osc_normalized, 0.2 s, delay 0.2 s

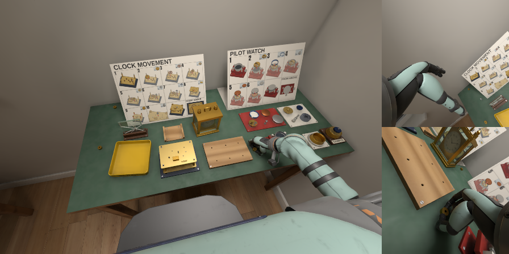R 339 -379 -2, 0 0 -100, 94 34 0, 6, tips 15 25 90, 15 51 91, 6 36 56. L 536 193 565, 0 0 -100, -100 0 0, 81, tips 13 10 103, 18 -89 104, 3 -90 105. Base. Head -12 53. Camera 73 -16 652, 57 -12 -81, -21 -98 0

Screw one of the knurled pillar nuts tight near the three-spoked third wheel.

[0.002, 0.004, 0.175, 0.000, 0.000, 0.000, 1.00, 0.000, 0.000, 0.000, 0.000, 0.000, 0.000, 0.000, 0.000, 0.000, 0.000, 0.000, 0.000, 0.000, 0.000, 0.000, -1.00, 0.000, 0.000, 0.000, 0.000, 0.000, 0.000, 0.000, 0.000, 0.000, 0.000, 0.000, 0.000, 0.000, 0.000]
